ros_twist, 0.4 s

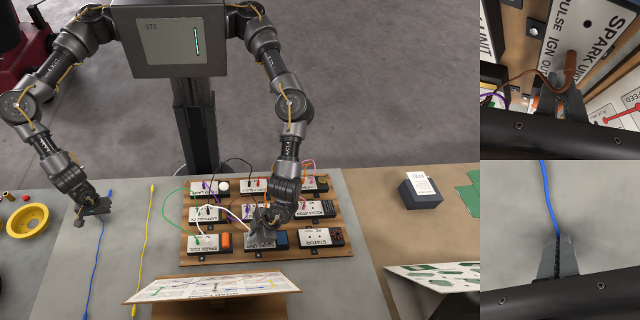R 527 -321 13, 0 0 -100, 9 -100 0, 3. L 654 237 67, 5 -47 -88, 99 11 0, 10. Base. Camera 1059 180 1032, -61 3 -79, 5 100 0

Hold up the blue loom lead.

right_twist: {linear: {x: 0.000, y: 0.000, z: 0.000}, angular: {x: 0.00, y: 0.00, z: 0.00}}
right_gripper: {position: 0.000}
left_twist: {linear: {x: 0.000, y: 0.000, z: 0.025}, angular: {x: 0.00, y: 0.00, z: 0.00}}
left_gripper: {position: 0.000}
cmd_vel: {linear: {x: 0.000, y: 0.000}, angular: {z: 0.000}}
